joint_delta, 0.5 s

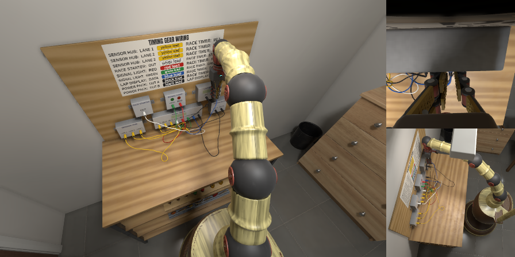R joints 20 35 12 53 0 80 -21, 720 -256 209, -2 0 -100, 2 -100 0, 12. Torso joints 68. Base. Head -22 48. Camera 49 160 779, 62 -25 -74, -37 -93 0

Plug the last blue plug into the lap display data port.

R498509496489503497501488 B500500500 E501500
